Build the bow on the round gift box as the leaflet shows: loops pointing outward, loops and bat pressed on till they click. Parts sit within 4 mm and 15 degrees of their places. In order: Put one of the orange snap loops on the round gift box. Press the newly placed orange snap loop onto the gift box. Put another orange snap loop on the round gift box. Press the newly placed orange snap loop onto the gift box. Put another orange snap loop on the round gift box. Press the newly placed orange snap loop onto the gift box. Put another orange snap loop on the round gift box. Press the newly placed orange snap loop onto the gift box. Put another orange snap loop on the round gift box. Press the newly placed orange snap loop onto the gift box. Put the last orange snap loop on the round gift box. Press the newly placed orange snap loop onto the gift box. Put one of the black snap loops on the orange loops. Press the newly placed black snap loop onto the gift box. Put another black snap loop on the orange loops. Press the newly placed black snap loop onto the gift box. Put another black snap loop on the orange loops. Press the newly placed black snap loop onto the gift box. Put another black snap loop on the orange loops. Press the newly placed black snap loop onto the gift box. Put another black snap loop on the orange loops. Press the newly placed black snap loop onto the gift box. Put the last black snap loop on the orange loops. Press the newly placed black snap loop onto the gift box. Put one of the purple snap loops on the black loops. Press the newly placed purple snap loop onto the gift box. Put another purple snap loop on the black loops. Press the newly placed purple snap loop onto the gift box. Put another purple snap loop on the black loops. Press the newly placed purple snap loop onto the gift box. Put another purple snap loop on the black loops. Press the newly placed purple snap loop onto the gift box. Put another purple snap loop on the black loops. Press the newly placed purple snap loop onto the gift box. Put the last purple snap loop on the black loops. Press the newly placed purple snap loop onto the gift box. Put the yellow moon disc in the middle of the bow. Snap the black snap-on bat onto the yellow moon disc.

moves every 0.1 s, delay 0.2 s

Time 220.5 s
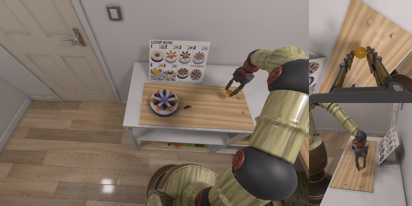C559 R623682384501600500545500411042e584558301

R444492492
R444494492
R443494492
R443494492
R444495492
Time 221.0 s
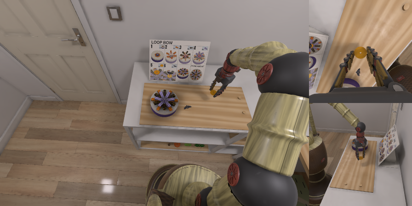C559 R597679381501600500545500411042e573551297

R444495493
R444496492
R444497492
R444498491
R444497493
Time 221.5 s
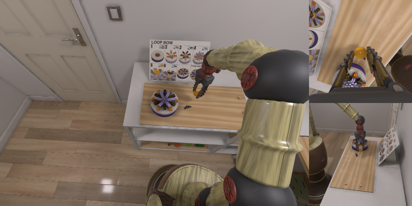C559 R568677377501600500545500411042e560546292

R444498493
R444499492
R445499492
R448499493
R453500493
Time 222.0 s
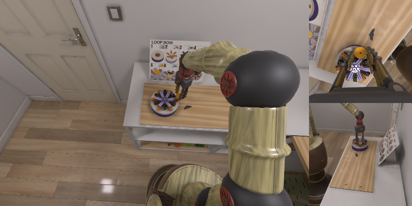C559 R536678373501600500545500411042e546545289

R463502495
R474502496
R486502498
R495501498
hold
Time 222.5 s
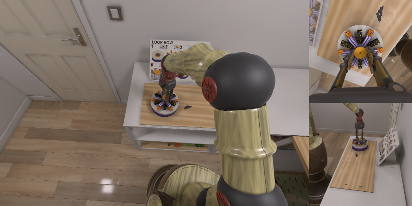C559 R520679371501600500545500411042e539545289

hold
hold
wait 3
R502498498
hold
hold
